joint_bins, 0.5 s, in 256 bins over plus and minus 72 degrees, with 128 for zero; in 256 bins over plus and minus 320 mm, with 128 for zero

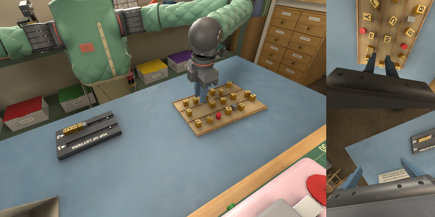R joints 113 67 -84 111 -71 112 -132, 632 -409 274, 0 0 -100, 0 100 0, 110. L joints 100 58 -92 112 97 -94 -38, 712 299 67, 0 0 -100, 100 -3 0, 26. Torso joints 455. Camera 1119 37 442, -72 22 -66, 36 93 -8

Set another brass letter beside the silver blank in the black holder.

128 128 128 128 128 128 128 255 126 133 129 125 125 127 118 59 128
